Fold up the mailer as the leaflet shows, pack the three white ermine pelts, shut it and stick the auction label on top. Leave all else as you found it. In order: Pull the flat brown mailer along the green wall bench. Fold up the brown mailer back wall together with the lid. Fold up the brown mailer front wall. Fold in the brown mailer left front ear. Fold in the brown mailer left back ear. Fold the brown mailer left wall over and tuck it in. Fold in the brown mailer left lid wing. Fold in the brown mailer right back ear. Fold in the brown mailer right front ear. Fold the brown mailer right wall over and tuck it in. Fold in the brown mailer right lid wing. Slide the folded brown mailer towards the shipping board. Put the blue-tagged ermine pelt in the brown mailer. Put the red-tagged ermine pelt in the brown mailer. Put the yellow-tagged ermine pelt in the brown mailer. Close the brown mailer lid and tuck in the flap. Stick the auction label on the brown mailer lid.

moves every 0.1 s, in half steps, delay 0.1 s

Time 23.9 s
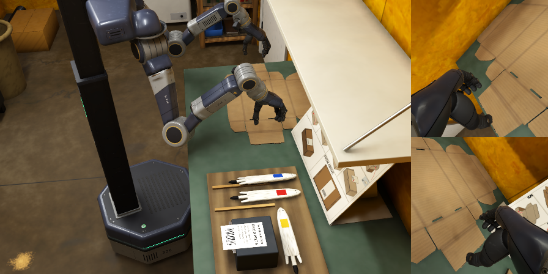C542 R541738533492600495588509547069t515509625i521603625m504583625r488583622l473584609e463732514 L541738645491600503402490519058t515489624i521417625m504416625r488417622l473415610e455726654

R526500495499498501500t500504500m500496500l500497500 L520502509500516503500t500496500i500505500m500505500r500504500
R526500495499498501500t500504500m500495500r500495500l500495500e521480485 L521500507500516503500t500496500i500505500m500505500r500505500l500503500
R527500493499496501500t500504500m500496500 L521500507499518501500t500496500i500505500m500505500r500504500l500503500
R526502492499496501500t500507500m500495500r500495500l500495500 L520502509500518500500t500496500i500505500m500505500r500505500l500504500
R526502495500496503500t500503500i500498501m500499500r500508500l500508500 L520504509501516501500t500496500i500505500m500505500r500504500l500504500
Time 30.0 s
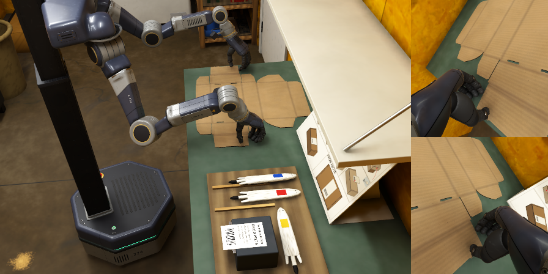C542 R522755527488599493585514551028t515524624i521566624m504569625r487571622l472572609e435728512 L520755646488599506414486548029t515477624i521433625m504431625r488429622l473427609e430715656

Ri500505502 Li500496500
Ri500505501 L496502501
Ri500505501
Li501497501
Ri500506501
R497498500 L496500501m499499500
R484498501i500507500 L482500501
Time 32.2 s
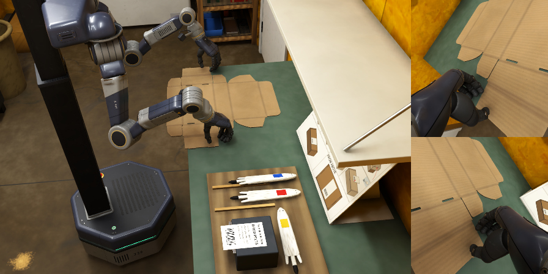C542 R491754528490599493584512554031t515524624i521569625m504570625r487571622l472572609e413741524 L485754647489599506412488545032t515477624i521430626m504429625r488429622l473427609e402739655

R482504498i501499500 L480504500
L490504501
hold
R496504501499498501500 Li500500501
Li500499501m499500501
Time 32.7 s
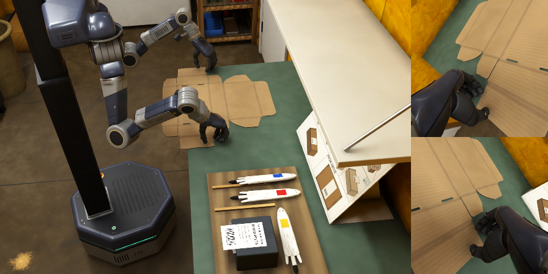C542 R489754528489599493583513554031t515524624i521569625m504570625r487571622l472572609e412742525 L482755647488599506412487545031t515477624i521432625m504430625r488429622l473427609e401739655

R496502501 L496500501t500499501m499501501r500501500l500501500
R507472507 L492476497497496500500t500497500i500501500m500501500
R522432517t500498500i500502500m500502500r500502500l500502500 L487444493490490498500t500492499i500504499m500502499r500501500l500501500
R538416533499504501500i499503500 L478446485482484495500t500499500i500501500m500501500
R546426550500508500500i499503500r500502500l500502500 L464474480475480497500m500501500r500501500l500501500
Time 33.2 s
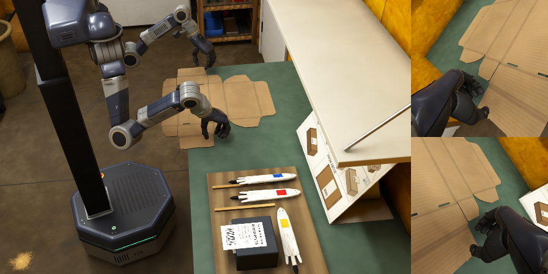C542 R493745531489599492583514554033t515523624i522570625m504571625r487571622l472573610e421737517 L481747646489599500409490541025t515472624i521434625m504431625r488430622l472428609e401739655

R550446566500512500500t501496500i500504500m500504500r500504500l500504500 L455492477470478495500
R551460573500514500500t501498500m500502500r500502500l500502500 L455496477470476492500t500501500i501500500m500501500r500502500l500502500
R551466573500514500500t500495500i500505500m500505500r500505500l500505500e569466500 L454496475472476494500i500501500m500501500
R551468570501514499500t500498500i500502500m500502500r500502500l500502500e569464505 L454496475470478495500t500498500m500502500r500502500l500502500
R553470572501514499500t500494500i500506500m500506500r500506500l501506500e571464512 L455498474470478495500t500496499i500502499
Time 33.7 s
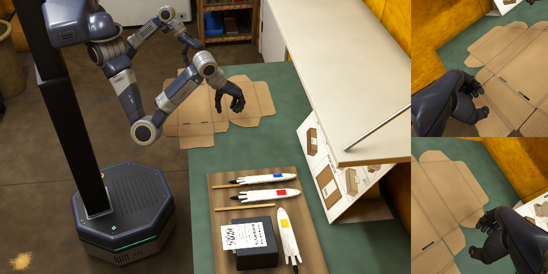C542 R507732549487599494589515544042t515518624i521576625m504576625r487576622l472578610e441727515 L469745637498596472402504521027t515474624i521433625m504432625r488432621l472430609e384745651

R553470574501514499500t500498500i500502500m500502500r500502500l501502500 L455498474470476495500t500499500i500501500r500501500l500502500
R555472577499512499500t500494500i500506500m500506500r500506500l500506500 L454496475469476494500t500497500i500502500m500501500l500501500
R558476580499510499500t500498500i500502500m500501500r500501500l500501500 L454498475470476492500t500501501i500500501m500501500r500501500l500501500
R559482582499510501500t500495500i500505500m500504500r500504500l500504500 L454500475472476494500t500496500i500502500m500502500l500501500
R559488582500508503500t500498500i500501500m500501500r500502500l500501500 L455504474472478494500t499500500i500501500m500501500
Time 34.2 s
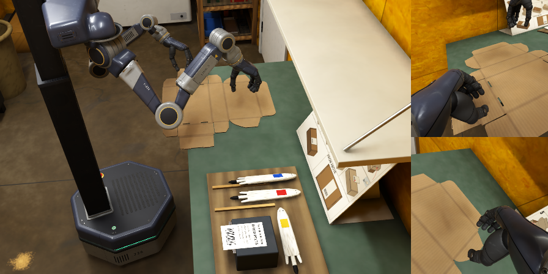C542 R523725570486599495593515533053t515513624i521581625m504581625r487582622l472584610e461715525 L458744629513584447401512496022t515472624i521435626m504434625r488434621l472432609e358746649

R562494582500506503500t500496500i500503500m500503500r500503500l500503499 L466526480479484495500
R562496582500506503500t500498500 L479548490487490498500t500501500
R565498582497506503500t500498500i500502500m500503500r500502500l500502500e547446566 L490544496493496498500
R564502580497504503500t500498500i500502500l500502500e541442571 L497528500
R551528564498504507500i500501500 L499518501
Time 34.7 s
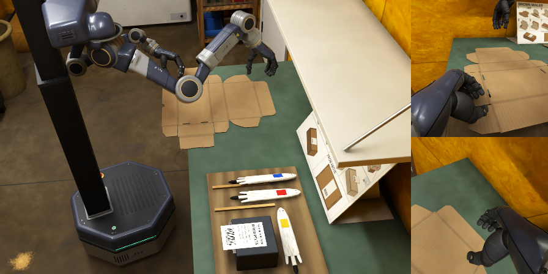C542 R541724593481598494594520527060t515509624i521585625m504585625r487585622l472588609e475701543 L452751625521575438402513483020t515471624i521436625m504435625r488434621l472432609e342742648

R535562542497502514500 L497516500
R519578520496500515500 L497516500
R506576506496500515500 Lr499500501
R494566497496500515500 Lr499499501
R486552497496500515500
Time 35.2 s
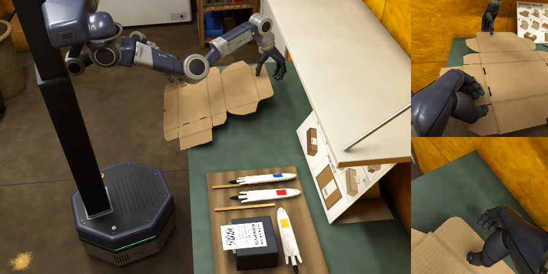C542 R547742601465593490590536525063t515508624i521585625m504585625r487585622l472588609e477697556 L453753625522575438403515483020t515471624i521436625m504435625r488436621l473433609e341741648

R476532498497500514500 Lr498498501
R469514499497500514500 Ll498499500
R479504498497500508500
Ll499498500
R497500500
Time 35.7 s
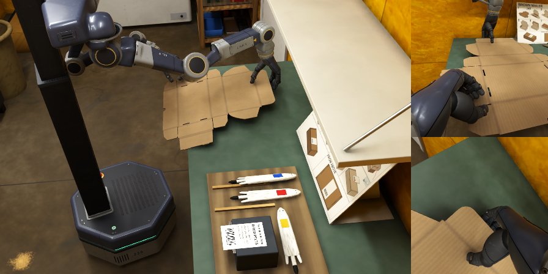C542 R542747601456589488586545523063t515508624i521585625m504585625r487585622l472588609e477698558 L452753625522575438403515483020t515471624i521436625m504435625r487435621l473432609e341741648

hold
Lr499497502l499499500
Rt501501500 L500500500500502503500
L504490501
L518488505500510494500l500501500
L528492509500520486500
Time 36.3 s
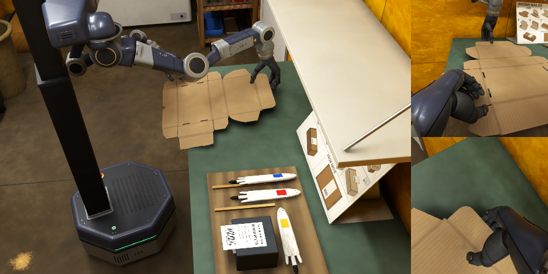C542 R542747601456589488586545523062t515508624i521586625m504585625r487585622l472588609e477698558 L454751626521575437402516486020t515471624i521436625m504435625r487433623l472432609e344743648

L532496510500524480500r501501499
L532498510500522480500
L527506510500518483500
R496494499 L518514507502512487500
R486462503 L510522504500506494500
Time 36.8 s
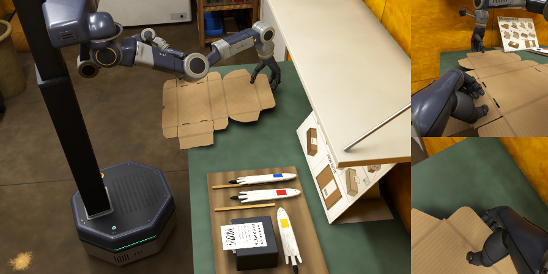C542 R542746601456589488586545523062t515509624i521586625m504585625r487585622l472588609e477698558 L463752628521572434405531505020t515471624i521436625m504435625r488435621l472432609e355745648

R473422507t500502500m500498500r500498500l500498500 L504528501
R463402505t500505500i500496500m500499500r500495500l500494500e509480480 L499526501501500501500
R456400504501496499500t500513499i500492500m500497500
R448406501501492499500t501522497i500486499m500495499 L499524501r498496502
R441412499500492497500t502527495i500483499m500493499 Lt499502500
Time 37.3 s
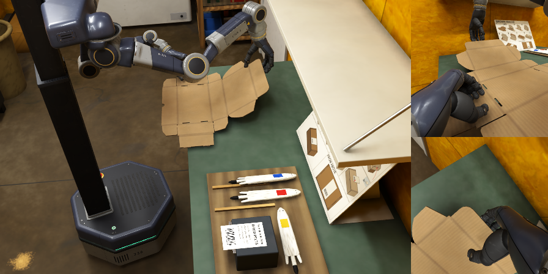C542 R531722601459590488587543526046t516521624i521582625m504582625r487581622l472582609e478695552 L463753628522572434406534506019t516470624i521436625m504435625r489437620l472432609e355745648

R431420497501494496500t499493500i500497500m500497500 Lr498495503
R424424496503496494500t499486502i500501501m500498501r500498500l500499500e502488465 Lt498503501r497495503
R417432497501498496500e506468455
R411440497500500497500l500498500e507454446 Lr497494504
R405452497500496503500i501497500e505440442 Lt498504501r496494504
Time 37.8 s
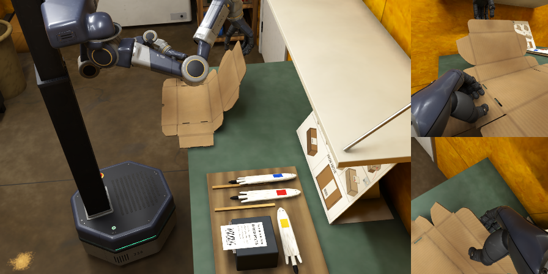C542 R510703600465593488588537529048t515516624i521581626m504578626r487579622l472581609e479690541 L463753628522572434406534506019t516470624i521436625m504435625r489437620l472432609e355745648

R404460496497488508500e502434445 Lr496493504
R408470494497482511500i501496500e499440456 Lt497504500r495493504
R414480497496476513500e498450469 Lr495492504
R422488497496470513500i500496499e496454476 Lt498504500r495492504
R432494496496466513500t500501500m500499500r500499500l500499500e495456474 Lr495491504
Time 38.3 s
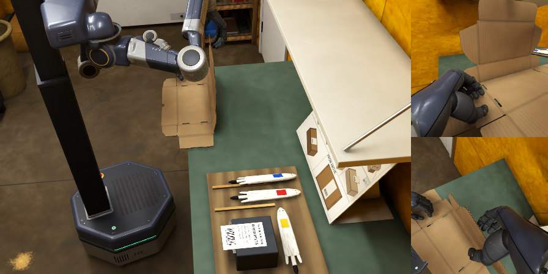C542 R485695598461589477578545543047t515516624i522578626m504578626r487579622l472580609e478675530 L463753628522572434406535506021t514471624i521436625m504435625r488437621l472432609e355745648

R436504498497464511500e493462482
R439510498497464511500t500502500i499499500m500498500r500497500l500498500e492466477 Lt499503501r495490504
R442514498498464513500t500504500i499498500r500494500l500495500e492470480
R443518499501464513500t500508499i500496500m500498499r500498500l500499500e490470481 Lr495489503
R439528500504466513500t500508499i500494499m500498499e489474480
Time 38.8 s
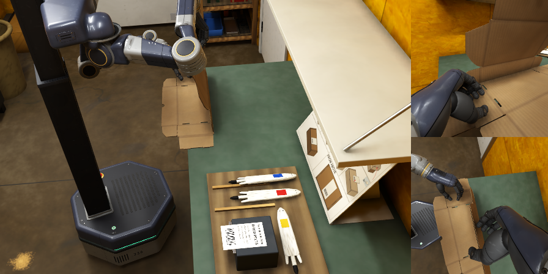C542 R466699596463584461551554567039t515522624i521576625m504575625r487574622l472577609e476665524 L463753628522572434406535506021t514471624i521436625m504435625r487436621l472432609e355745648

R434538497504468513500t500498500i500498500m500499500e492492486 L501528501r495489503
R432546496503468511500e499518493
R432548496503470511500e503534500 Lr495489503
R455534499503480509500 Lr496489503
Ri501501500 Lt500504501
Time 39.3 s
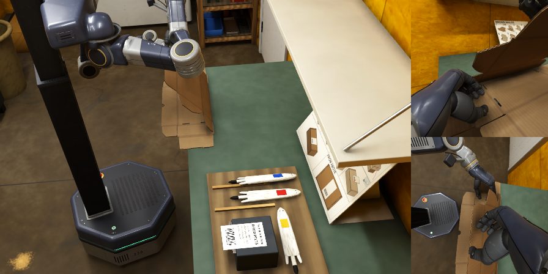C542 R450709595466582454529556578041t515519624i520575625m504575625r487576622l472578609e476669523 L463753628522572434406535506020t515471624i521436625m504435625r487435621l472432609e356746648

R501502501
hold
Ri501501501
hold
Lt499504500
R506504503
R507504502 Lr496490504
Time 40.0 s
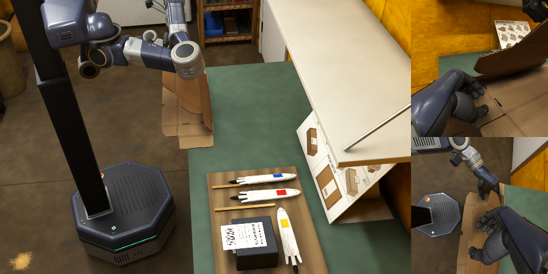C542 R450709595466582454528555578042t515518624i522575626m504575625r487576622l472578609e476669523 L463753628522572434406535506021t515471624i521436625m504435625r487434621l472432609e356746648

Ri499501500
hold
Lt498503501
hold
R504502504i500500499 L503526503 B499500499
R507502507499498501500 L506526506r497490503 B498500497
R510502510500496500500 L507528510498498507500 B496501494
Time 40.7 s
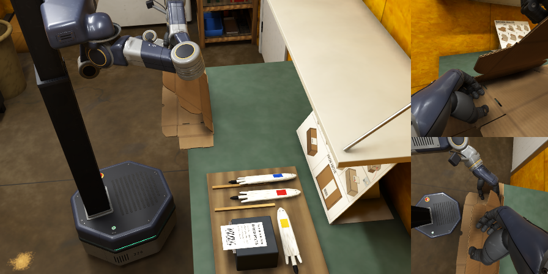C542 R451709595466582454528555578041t515518624i521574625m504575625r487576622l472578609e475669523 L463753628522572434406535506021t515472625i521436625m504435625r487435622l472432609e356746648

R513500513500496500500i500501500 L508528514498496507500t498502500 B495502491
R515500516500496500500 L510526516500494506500r496490503 B493502488
R518502519500494500500 L512526521500494506500t497502500 B491502486
R521502522500492500500 L514526523500494506500 B490502484
R522500523500494500500i501502501 L514526526498492507500 B489503483
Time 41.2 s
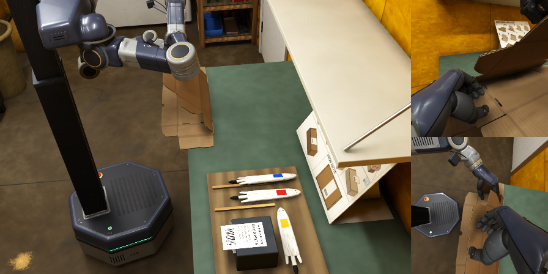C542 R451709595466582454528556578041t515518624i521575625m504575625r487576622l472578609e470669522 L463753628523572434406535506021t516472625i521436625m504435625r488434622l472432609e356746648

R525500526500492500500 L517526529498492507500 B488503481
R528502529500492500500 L516526531500492506500t497502500 B487504479
R528502532500492500500 L518526533501490507500 B487504478
R528502532500490500500e511490534 L519526534500490508500t496501500 B486504478
R528500532500490500500i499500500 L518526536498492507500 B486503478
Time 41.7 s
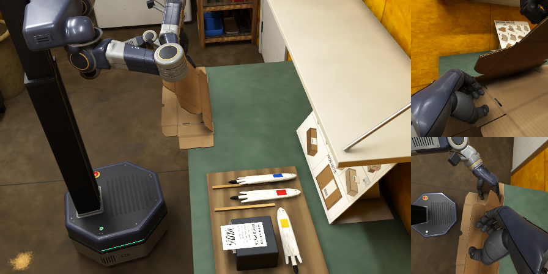C542 R451709595466582454528556578042t515518624i522576626m504575625r487576622l472578609e460669522 L463753628522572434406534505021t515472624i521436625m504435625r488434622l472432609e356746647

R529500530500492500500 L518526536500492506500 B486504477
R529502530500492500500 L519526534500490506500r496491503 B486504477
R529502530500492500500i500499500 L518526533500490506500 B486504478
R526502530500492500500 L516526531500492506500 B487503480
R525502526500492500500 L518526530500492506500r496492503 B488503481
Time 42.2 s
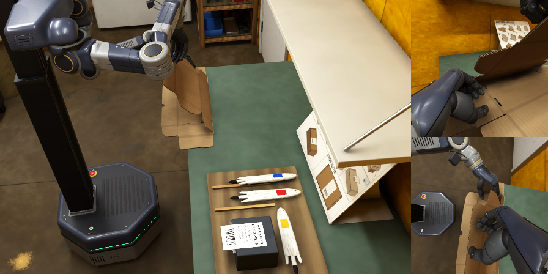C542 R451709595466582454528556578042t515518624i520575626m504575625r487576622l472578609e449668524 L463753628523572434406535506020t515471624i521436625m504435625r487433622l472432609e356746647

R524502524500492500500 L515526527498492507500 B489503482
R521502522500494500500i501500499 L514526526500492508500 B490503484
R518502519500494500500 L512526521501494507500 B492502486
R515502516 L511526517500496506500r496493503 B493501489
R514502512500496500500 L510526513500496506500 B494501491
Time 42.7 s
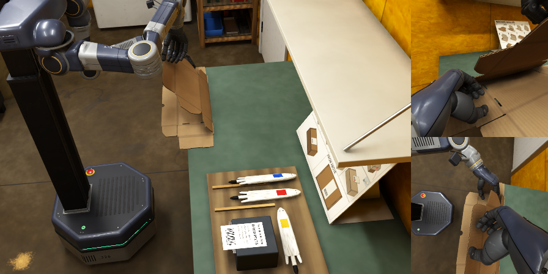C542 R451709595466582454528556578042t515518624i521575625m504575625r487576622l472578609e441668525 L463753628522572434406535506021t515471624i521436625m504435625r487434622l472432609e356747647

R511502509 L507526510 B496501494
Ri500500501 B498501496
Lr497493502
hold
hold
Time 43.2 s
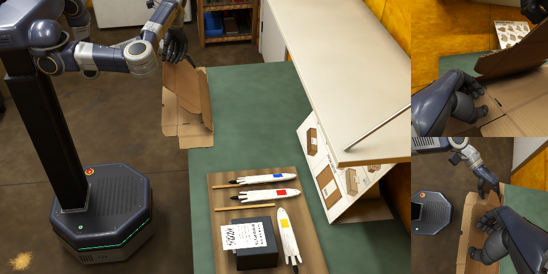C542 R450709595466582454528556578041t515518624i521575625m504575625r487576622l472578609e440668526 L463753628522572434406535506021t515471624i521436625m504435625r487434622l472432609e356747647

R521520493510496502500i500501500m500501500r500501500 L503514500500500503500
R541540488518490502500t500498500i500503500m500502500r500502500l500502500 L506526500500498506500
R547548482521490502500 L506528500498498507500r498495502
R546546484521490502500i500504500m500502500r500502500 L501528499500500508500t497502501
R546546484521490502500 Lr498496502
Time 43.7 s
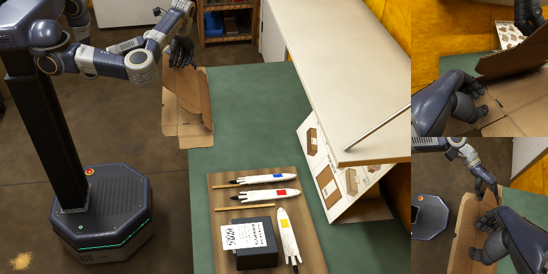C542 R459718592467587463522545586045t515517624i521577625m504577625r487577622l472579609e438677521 L464753629523571434406535505021t515471624i521436625m504435625r487433622l472432609e357747647

R547548485523490500500i499502500e492538486 L499528499
R547550485521492502500e490534487
R545550487520496503500 Lr498497502
R544552488518498505500 Lr498498502
R544552488518498505500 Lt496503500
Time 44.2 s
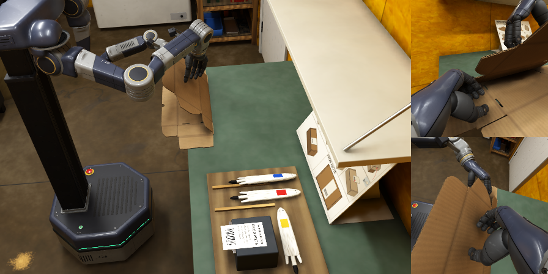C542 R471731589467592479515527595047t515517624i520578625m504578625r487578622l472580609e436688519 L464753629522572434406534505020t516470625i521436625m504435625r487432622l472432609e357747647

R541554488518498505500i501500500 Lr498499502
R538554491517498503500 Lt496503500
R531548492514498503500 Lt496503500r498499502
R523540495510500504500
R509530497506500503500 Lr498499501
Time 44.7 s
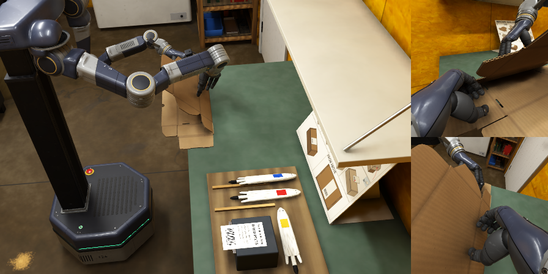C542 R481745587462592494513512599046t515516624i521578625m504578625r487578622l472580609e435695524 L464753629523572434406535505021t516472625i521436625m504435625r488433622l472432609e357747647

R496518499
R489520500t498500501i500499500 Lr498499501
R487524498 Lt495503500r498500501
R484528498t498500501
R486528497e492512486 Lr498501501
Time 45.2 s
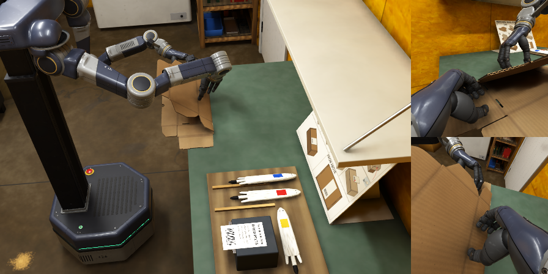C542 R481746587463593494512511599047t516516624i521578625m504578625r487578622l472580609e435696524 L464753629523572434406535505021t516471624i521436625m504435625r488433622l472432609e357747647

R483532497
R480536497 Lr498501501
hold
Lr498502501
Lt494502500
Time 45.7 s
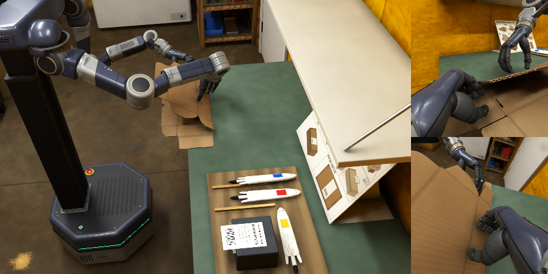C542 R480747587463593495513511599047t515515624i520577625m504578625r487578622l472580609e435696523 L464753629523572434406535505021t516472624i521436625m504435625r488433622l472432609e357747647

Rt499502501
R485532496
Ri502501501 Lr498503501
Rt499502500
Lr498503500
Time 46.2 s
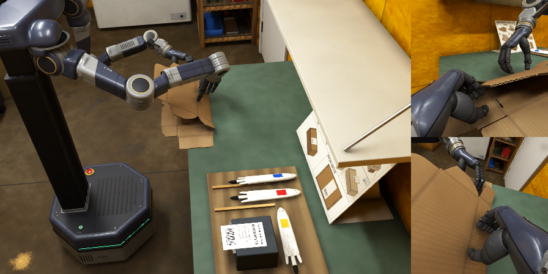C542 R480747587463593495513511599047t515516625i520578625m504578625r487578622l472580609e434697522 L464753629523572434406535505021t515472624i521436625m504435625r487434622l472432609e357747647

hold
hold
Lr499503500
Rt498501500
Lr499504500
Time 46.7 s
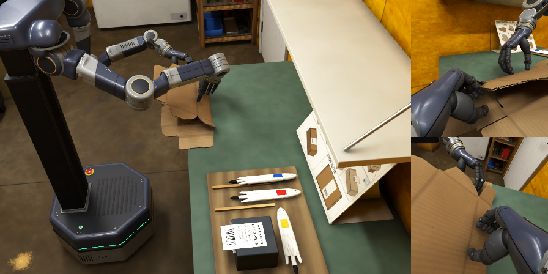C542 R480748587463593495514510599047t515516625i521578625m504578625r487578622l472580609e434697522 L464753629523572434406535505021t515472624i521436625m504435625r487433622l472432609e357747647

hold
hold
Ri502500501
Rt497502500 Lt494501500r499505500
hold
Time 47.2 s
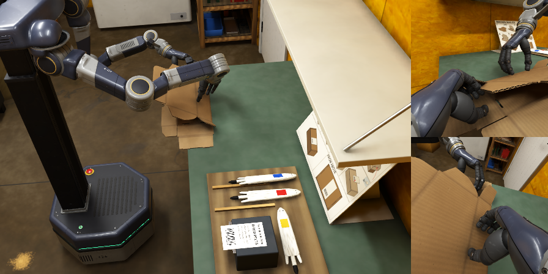C542 R479748587463593496514510599047t516516624i521578625m504578625r487578622l472580609e434697522 L464753629523572434406535505021t515472624i521436625m504435625r487433622l472432609e357747647

hold
hold
hold
hold
Lr500506499
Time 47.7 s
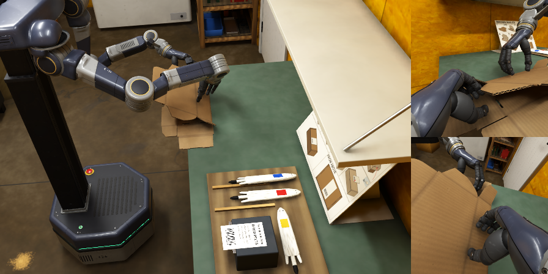C542 R479748587463593496514509599047t516516625i521577626m504578625r487578622l472580609e434697522 L464753629523572434406535505021t515472624i521436625m504435625r487434622l472432609e357747647

Rt496502500
Ri501500500
hold
Rt496503499
hold
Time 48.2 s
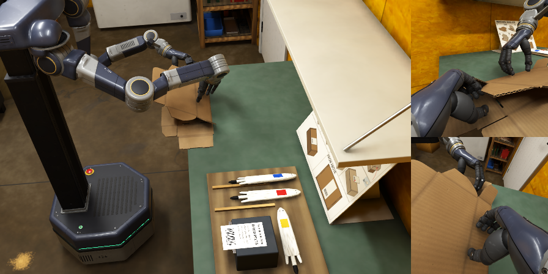C542 R479748587463593496514510599047t516516625i521578625m504578625r487578622l472580609e434698522 L464753629522572434406534505021t515471624i521436625m504435625r488434622l472432609e357747647

Lr499507499
Rt496503500
Ri501501501
Rt499501500
hold
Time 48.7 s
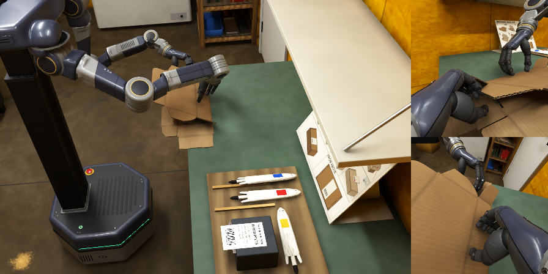C542 R479749587463593497514509599045t513517624i521577625m504578625r487578622l472580609e434698522 L464753629522572434406534505021t515471624i521436625m504435625r488434622l472432609e357747647

Lr499507499
Rt500500501
Ri500501501
Rt501499500
Lt494500499
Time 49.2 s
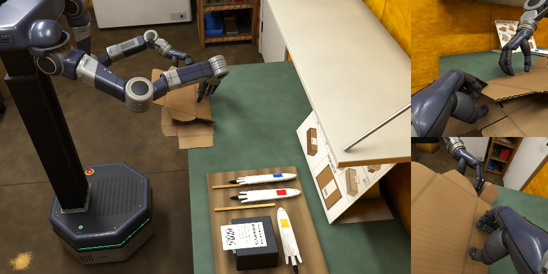C542 R479749587463593497514509599045t513518625i521577625m504578625r487578622l472580609e434698522 L464753629522572434406535505021t515471624i521436625m504435625r487434622l472432609e357747647

Rt502498500 Lr499507499
hold
Lr499507499
Rt502498500 Lt495502500
Lt496502500
